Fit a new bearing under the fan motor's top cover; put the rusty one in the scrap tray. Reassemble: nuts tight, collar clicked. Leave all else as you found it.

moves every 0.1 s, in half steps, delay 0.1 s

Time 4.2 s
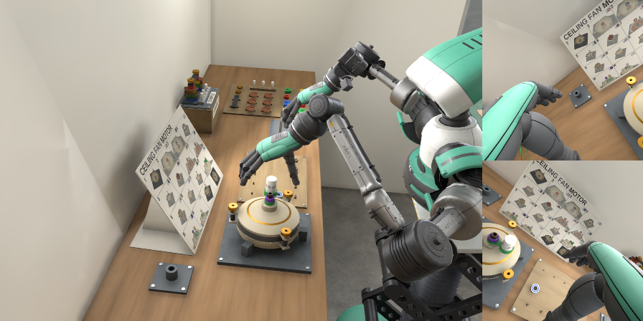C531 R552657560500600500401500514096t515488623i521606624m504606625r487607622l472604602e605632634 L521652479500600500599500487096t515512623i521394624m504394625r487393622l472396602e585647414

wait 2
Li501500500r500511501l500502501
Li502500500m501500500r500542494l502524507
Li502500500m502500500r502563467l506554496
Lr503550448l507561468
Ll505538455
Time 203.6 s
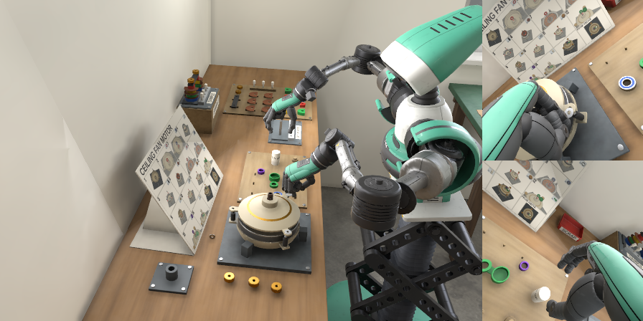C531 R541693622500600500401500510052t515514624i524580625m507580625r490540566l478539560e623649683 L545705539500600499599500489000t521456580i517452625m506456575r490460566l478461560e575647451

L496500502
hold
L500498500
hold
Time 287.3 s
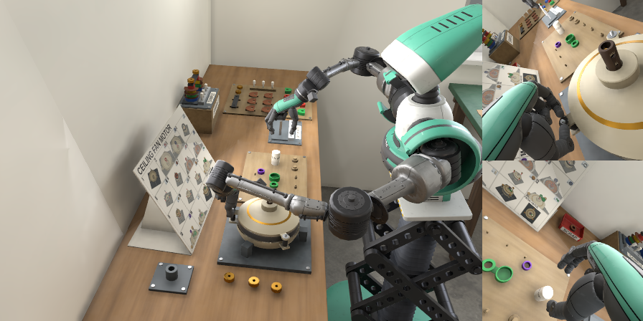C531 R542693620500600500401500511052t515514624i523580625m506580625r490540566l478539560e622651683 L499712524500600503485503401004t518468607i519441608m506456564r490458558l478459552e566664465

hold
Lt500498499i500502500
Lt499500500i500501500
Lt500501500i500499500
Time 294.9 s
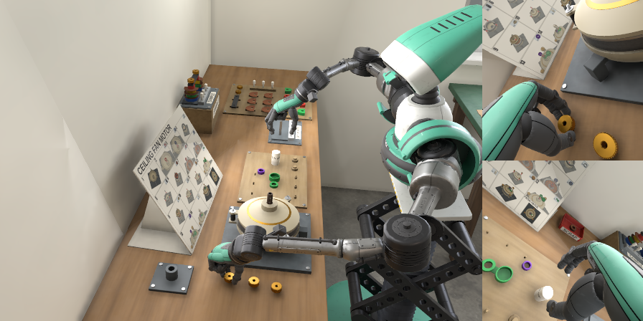C531 R542693620500600500401500511052t515514624i523580625m506580625r490540566l478539560e622651683 L499728477500600500562500422023t515473625i524436626m506435626r490460566l479461560e591664439

Lt501488497i499504498m500504498r500500498l500500498
Lt502481495i499506498m500507497r500500497l501500497
Lt502486496i499506498m500506498
L500494500i499507498r500500497l501499497
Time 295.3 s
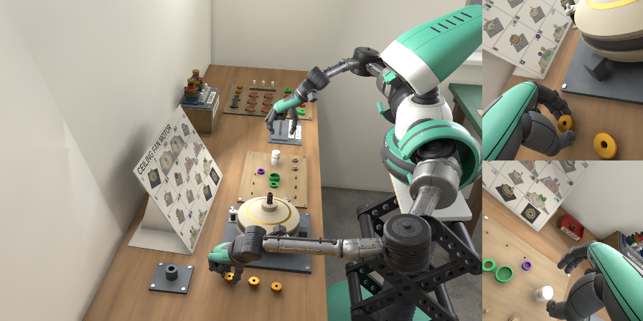C531 R542693620500600500401500511052t515514624i523580625m506580625r490540566l478539560e622651683 L499729477500600500562500422020t515472624i524436625m506436625r490460564l479461558e591664439

L500474500i499508498m499507498r500500497
L500448500500496500500l500500498
L500424500500482500500t501487497r500500497l500500498
L502412501500462500500t501485496i498509497m500507497l500500498e525464482
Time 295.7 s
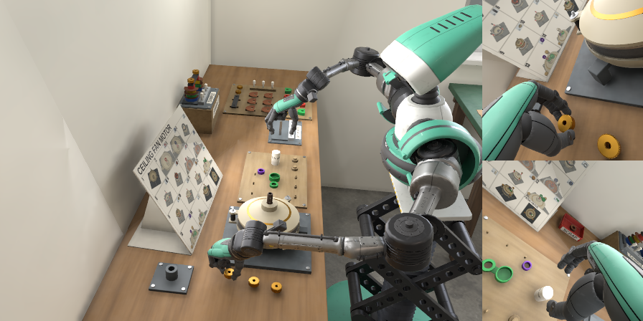C531 R542693620500600500401500511052t515514624i523580625m506580625r490540566l478539560e622651683 L499723477500600500563500423020t516471624i524436626m506437625r490460561l479460555e592662439

L502418504498438499500t501483495m500508497r500499497l500499498
L501432508498422499500t502482495i498510497l500499498
L501448517500414500500
L501456524502412501500r500499499l500499499
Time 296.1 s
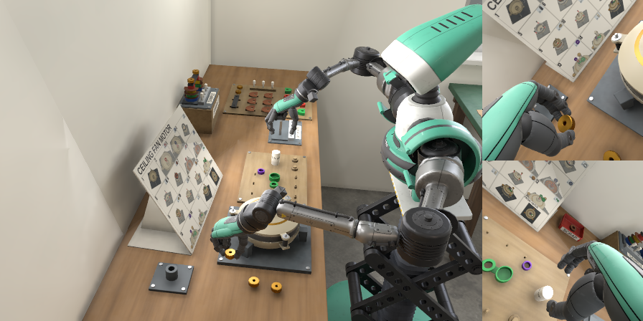C531 R542693620500600500401500511052t515514624i523580625m506580625r490540566l478539560e622651683 L499706477501600499589499455019t515471624i524437625m506437625r490459558l478459552e597656435

L501464533502408501500
L503472539500406500500
L502484544500404500500r500499499
L504490545500402500500e418504557
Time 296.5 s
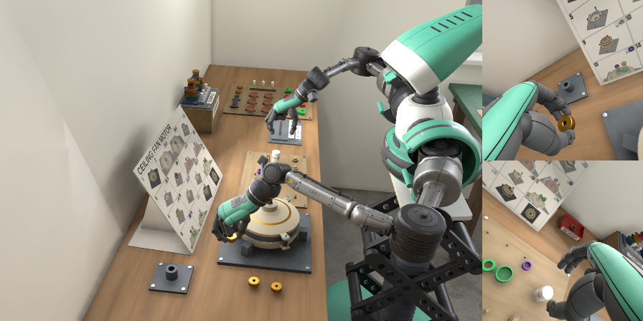C531 R542693620500600500401500511052t515514624i523580625m506580625r490540566l478539560e622651683 L500699484500600500598499520019t516471624i524437626m506437625r490459557l478459552e592655438

L504494545500402500500e411500572
L504496545498404499500e411502584
L505500546498404499500e417502592
L506500549500406497500e429470594
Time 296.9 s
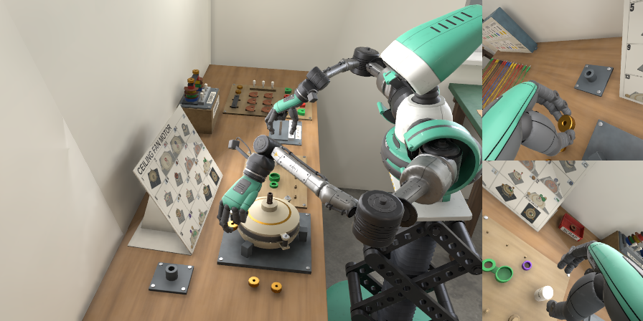C531 R542693620500600500401500511052t515514624i523580625m506580625r490540566l478539560e622651683 L500697493499600501561500579019t516471624i524437626m506437625r490458556l478458551e574656452

L507502550500408497500e439428598
L507496548497406497500e452410604
L507494548498404499500e463418613
L507494553500404500500e473442613
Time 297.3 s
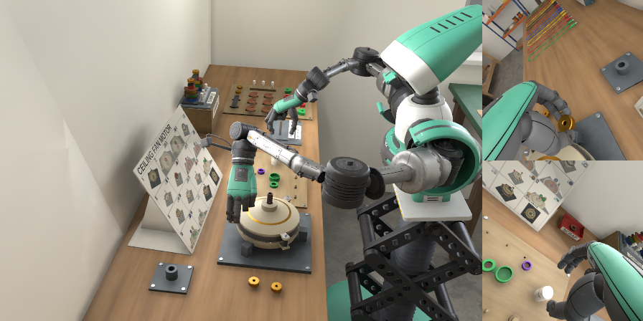C531 R542693620500600500401500511052t515514624i523580625m506580625r490540566l478539560e622651683 L501698504500600500495500600019t516471624i524437626m506437625r490458556l478458551e561644472

L508496562500408500500e481468612
L510500571500416500500e487486612
L507502569500436500500e499490598
L507514550503468500500e498500564
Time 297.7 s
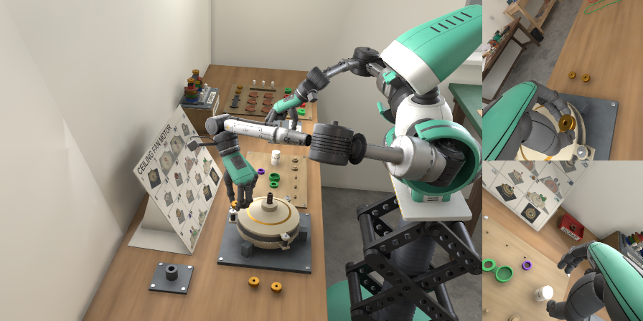C531 R542693620500600500401500511052t515514624i523580625m506580625r490540566l478539560e622651683 L502697517500600499433501574019t516471624i524436626m506438625r490458556l478458551e556635497

L504518529503492500500t501483494r499499499l500500499e503502531
L502510510
hold
hold
